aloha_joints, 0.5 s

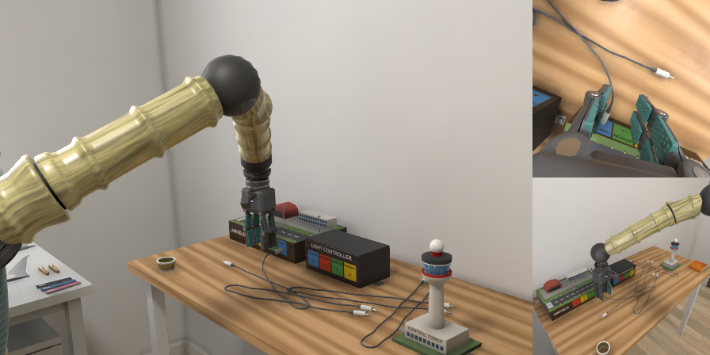R joints 119 26 41 86 -57 -60 43, 848 -171 68, 0 0 -100, 5 100 0, 44. Torso joints 562. Camera -357 -1248 594, 74 64 -21, 65 -76 -5
[2.079, 0.448, 0.716, 1.509, -0.999, -1.054, 0.758, 0.39, 0.562]

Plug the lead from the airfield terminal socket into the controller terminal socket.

[2.048, 0.493, 0.798, 1.549, -1.083, -1.087, 0.264, 0.39, 0.562]
